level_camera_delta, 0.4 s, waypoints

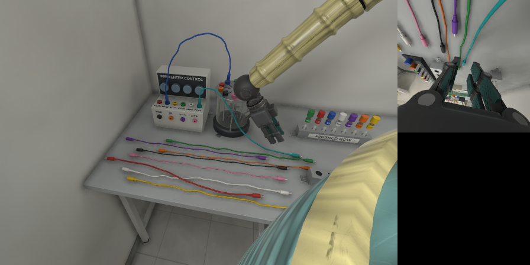R 290 500 553, 58 80 -15, 30 -5 95, 26. Base. Camera 602, -1 66 75, 100 1 0

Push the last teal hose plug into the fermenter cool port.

R519518505494490496500 B500500500
